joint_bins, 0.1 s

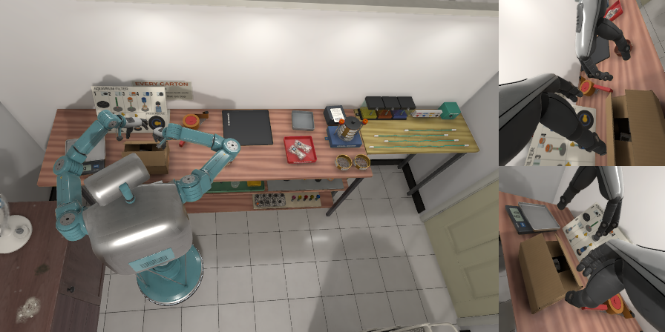R joints 66 58 -54 130 64 -78 50, 423 -182 293, -4 12 -99, 95 31 0, 42, tips 15 18 125, 21 75 126, 4 76 125. L joints 81 4 -60 78 69 -78 -9, 501 -88 335, 12 3 -99, -29 96 0, 91, tips 15 6 125, 21 -100 126, 4 -100 125. Torso joints 426. Base. Camera -556 -140 1734, 42 -26 -87, -38 -92 10

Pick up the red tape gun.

128 128 128 129 128 127 129 111 128 128 128 128 128 128 128 128 128 128 129 128 130 128 128 129 242 128 128 128 128 128 128 128 128 128 128 145 116 128
